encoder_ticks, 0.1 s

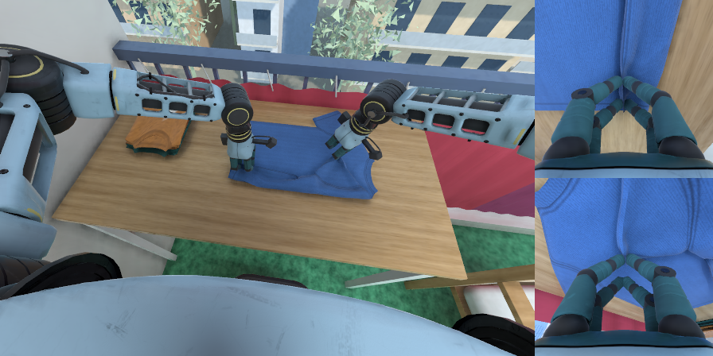R joints 95 38 -115 92 -91 55 103, 537 -140 46, 18 15 -97, -67 74 -1, 0, tips 18 -5 132, 19 9 133, -19 3 133, -19 -6 132. L joints 93 34 -114 100 89 -67 65, 458 125 29, 0 0 -100, -100 0 0, 0, tips 18 6 132, 19 -9 133, -19 -8 133, -19 7 132. Torso joints 678. Base. Head 8 60. Camera 120 9 561, 49 7 -87, 14 -99 0
3125,2476,745,3098,1015,2673,3220,0,18,-5,132,19,9,133,-19,3,133,-19,-6,132,3107,2436,748,3181,3058,1284,2791,0,18,6,132,19,-9,133,-19,-8,133,-19,7,132,678,0,0,2048,2140,2731

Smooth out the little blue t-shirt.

3149,2485,748,3134,1026,2712,3238,0,18,24,113,19,-32,101,-19,-36,100,-19,33,102,3119,2455,749,3212,3057,1276,2801,0,19,-24,113,19,32,102,-19,32,102,-19,-32,102,678,0,0,2048,2140,2731
